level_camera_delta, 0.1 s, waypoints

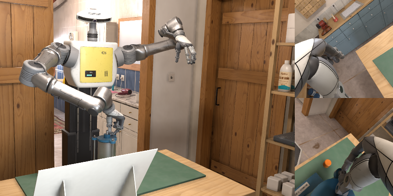R -150 444 1531, -2 100 -1, 60 1 80, 0, tips 18 39 122, 19 63 123, 7 48 68, -11 46 61. L 202 73 1780, 0 100 0, -56 0 83, 104, tips 9 10 133, 25 -112 135, 7 -113 135, -11 -113 131. Base. Camera 626, 1 16 99, 100 -4 0

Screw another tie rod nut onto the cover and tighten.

R499500500501535498500t501508498i501492496m500500500r500499501 L501500500500500500500 B500500500
